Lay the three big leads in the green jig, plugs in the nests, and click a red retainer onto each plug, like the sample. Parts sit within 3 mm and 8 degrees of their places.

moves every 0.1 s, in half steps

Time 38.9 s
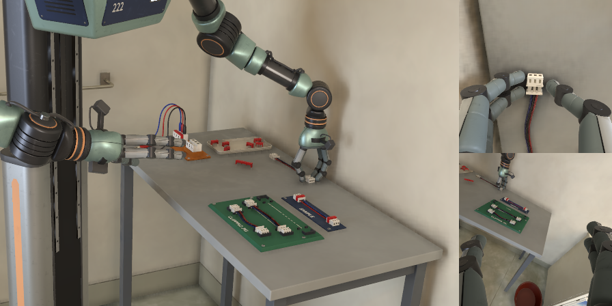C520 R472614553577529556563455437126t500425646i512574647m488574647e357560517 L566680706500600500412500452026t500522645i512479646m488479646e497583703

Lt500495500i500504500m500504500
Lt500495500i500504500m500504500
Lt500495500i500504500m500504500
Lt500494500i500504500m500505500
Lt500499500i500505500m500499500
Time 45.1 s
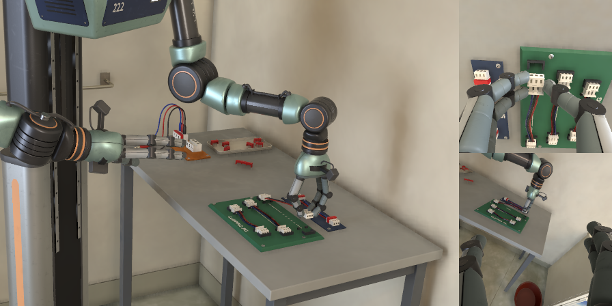C520 R473614553577529556563455437126t500425646i512574647m488574647e357560517 L556669622499600500413499451016t500518646i512485646m488484646e484602654

L500530497
L500528497
L502516499
hold
hold
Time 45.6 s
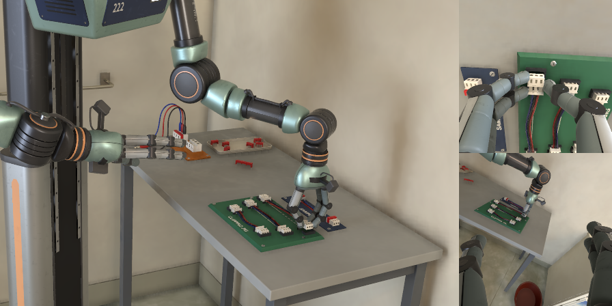C520 R473614553577529556563455437126t500425646i512574647m488574647e357560517 L556675622499600500413500451016t500518646i512485646m488484646e485602653

hold
hold
hold
L500500503
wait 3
L500500503
L501504502500500497500
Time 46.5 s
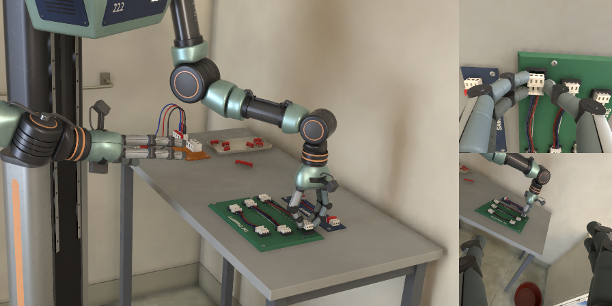C520 R473614553577529556563455437126t500425646i512574647m488574647e357560517 L557675622500600500413500451016t500518646i512485646m488484646e485602653

L501506502
L500506500
L500504500
hold
L498502501
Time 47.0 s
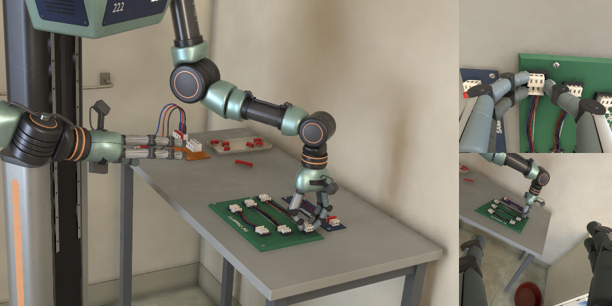C520 R473614553577529556563455437126t500425646i512574647m488574647e357560517 L557677622501600500413501451016t500518646i512485646m488484646e485602653

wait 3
Lt500492497i500506498m500506498
Lt500499500i500501500m500501500
Lt500502500i500498500m500498500
Lt500502500i500497500m500497500
Lt500503500i500496500m500496500
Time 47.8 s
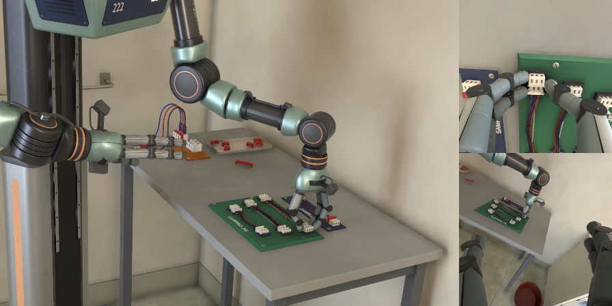C520 R473614553577529556563455437126t500425646i512574647m488574647e357560517 L557677622501600500413501451020t500520646i512483646m488482646e485602653

Lt500507499i500493500m500493500
Li500493500
Lt500504499
Lt500501500
hold
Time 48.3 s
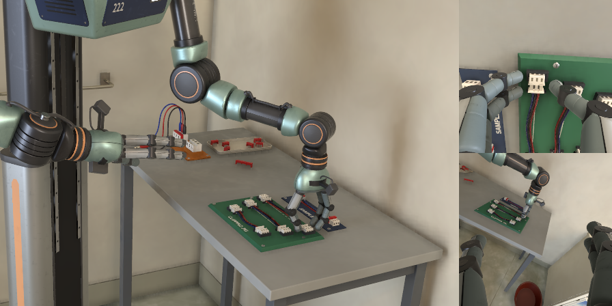C520 R473614553577529556563455437126t500425646i512574647m488574647e357560517 L557677622501600500413501451034t500527645i512476646m488475647e485602653

L498488501
L498470501
L498458501
L498456501
L498468501
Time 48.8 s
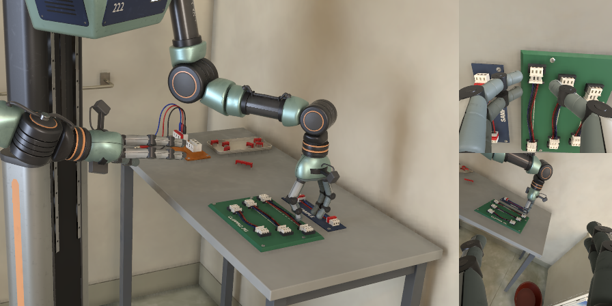C520 R473614553577529556563455437126t500425646i512574647m488574647e357560517 L557669622501600500413501451034t500527645i512475646m488475647e484602654

hold
hold
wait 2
L500498503 E502500
E516502
E542504
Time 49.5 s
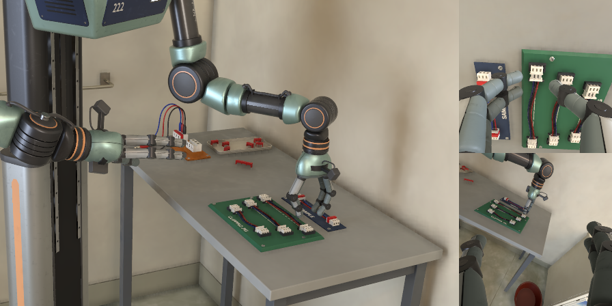C520 R473614553577529556563455437126t500425646i512574647m488574647e357560517 L557668622501600500413501451034t500527645i512475646m488475647e484602654

E576508
E609511
E634514
E648516
E649516
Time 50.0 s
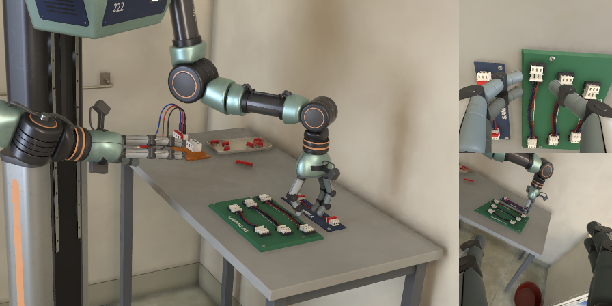C520 R473614553577529556563455437126t500425646i512574647m488574647e357560517 L557668622501600500413501451034t500527645i512475646m488475647e484602654

E638514
E614512
E582508
hold
hold
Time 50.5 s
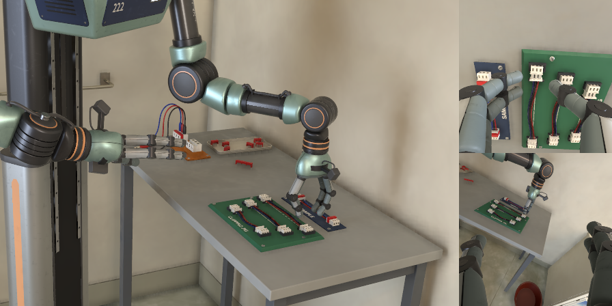C520 R473614553577529556563455437126t500425646i512574647m488574647e357560517 L557668622501600500413501451034t500527645i512475646m488475647e484602654

hold
hold
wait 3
Lt500501501i500498501m500498501
Lt500511503i500488503m500489503
Lt500525505i500473505m500475504
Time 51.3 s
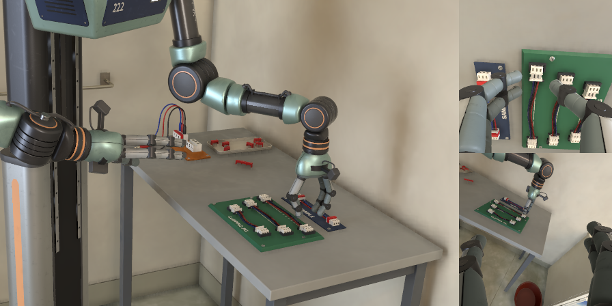C520 R473614553577529556563455437126t500425646i512574647m488574647e357560517 L557668622501600500413501451039t500529647i512473647m488473648e484602654

Lt500538502i500459501m500461501
Lt500536498i500462497m500462497
Lt500523496m500473496
Lt500515496
hold
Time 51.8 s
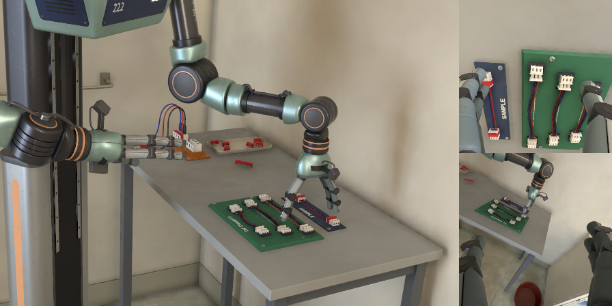C520 R473614553577529556563455437126t500425646i512574647m488574647e357560517 L557668622501600500413501451126t500572647i512428647m488427647e484602654

Lt500504498
Lt500500499 B499499500
Lt500499500 B496494500
B493490500
B494491500
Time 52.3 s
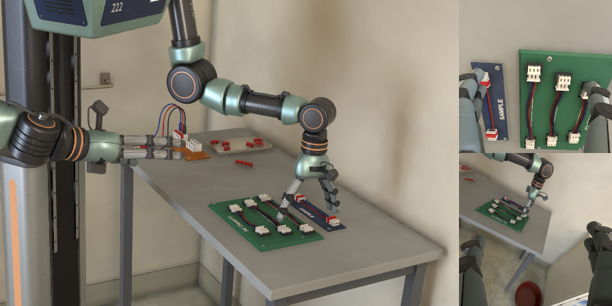C520 R472614553577529556563455437126t500425646i512574647m488574647e355560516 L556668621500600500413500451126t500576645i512427647m488426647e482602653

hold
hold
hold
hold
hold
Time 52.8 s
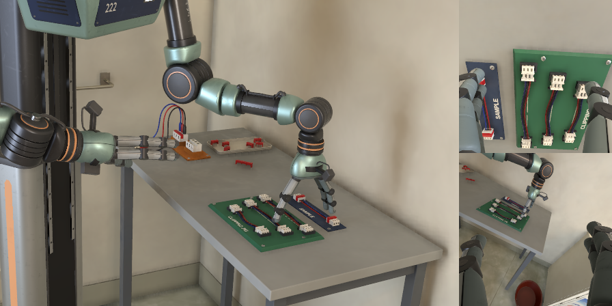C520 R470614552577529556563455437126t500425646i512574647m488574647e354560516 L554668620501600500413501451126t500575646i512427647m488426647e481602652

hold
hold
hold
hold
hold
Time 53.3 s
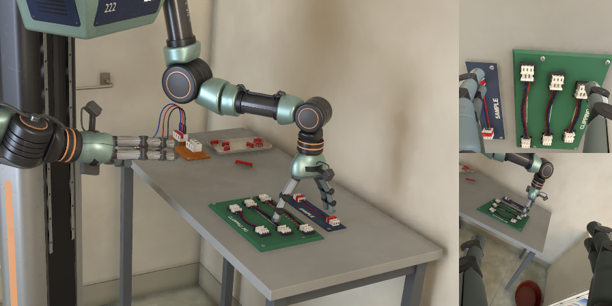C520 R469614551577529556563455437126t500425646i512574647m488574647e354560516 L554668620501600500413501451126t500575646i512427647m488426647e481602652

L499492506498500496500t500495500i500505500m500505500
L495482513496502491500t500488500i500512500m500512500
L489482524495510481500i500512500
L487486531493518475500t500491499i500511499m500510499
L482490540495526472500t500493499i500511499m500510499
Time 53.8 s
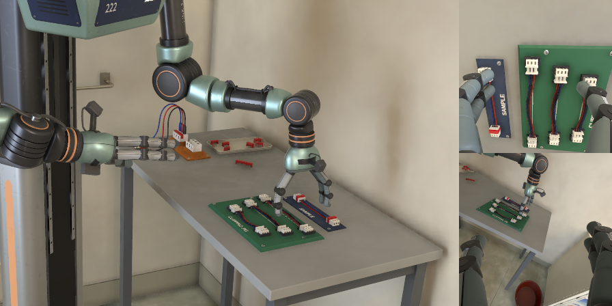C520 R469614551577529556563455437126t500425646i512574647m488574647e354560516 L552665624512599496410510457107t500563646i512440647m488438647e473603659

L481492549498530471500t500494500i500511500m500511500
L477496560505538471500t500494500i500513500m500512500
L476496569511542472500t500493500i500513496m500512499
L474496573517542478500t500492500i500512492m500512495
L472498576522544485500t500492500i500514485m500512489
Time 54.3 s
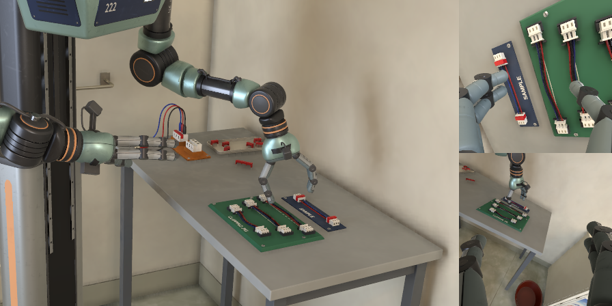C520 R469614551577529556563455437126t500425646i512574647m488574647e354560516 L547663640534594494406534490078t500553646i512460643m488456645e457599680

L474500577526542492500t500491499i500511488m500513485
L475500576525540496500t500491495i500510492m500511489
L475500576528540500500t500490491i500510497m500510494
L475500576530540501500t500490488i500511499m500510498
L475502576529540503500t500488488i500512500m500513499
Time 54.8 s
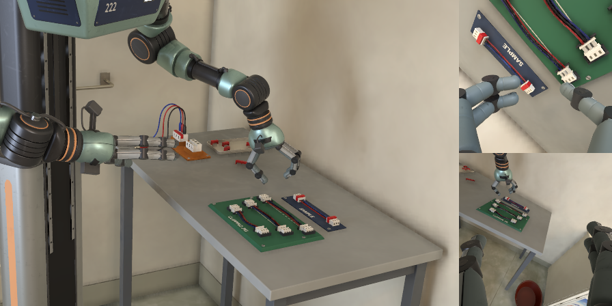C520 R469614551577529556563455437126t500425646i512574647m488574647e354560516 L540663660537593503412534534045t500538637i512476631m488474631e454588699

L475502576528540504500t500490492i500505500m500511500
L477502577528540507500t500492496i500505500m500505500
L478504575527538509500t500494499m500504500
L476504574527538509500t500495500m500502500
L475504576526540510500t500492500
